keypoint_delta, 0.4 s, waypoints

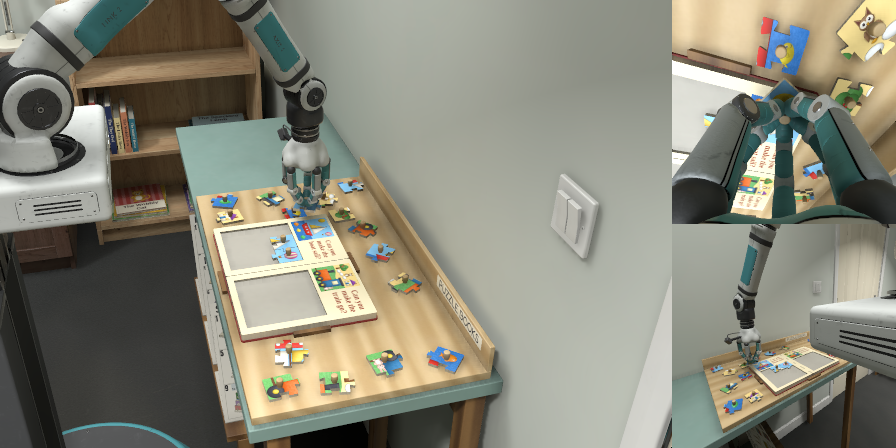R -56 826 1443, 0 100 0, 93 0 -37, 6, tips 0 -10 146, 11 -3 146, 7 10 146, -6 9 146, -10 -3 146. Base. Camera 911, 1 53 85, 100 -1 0

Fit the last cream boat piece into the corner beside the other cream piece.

R465500465513500509487500491t500516490i476508482m486479482r514480484l524507483 B500500500
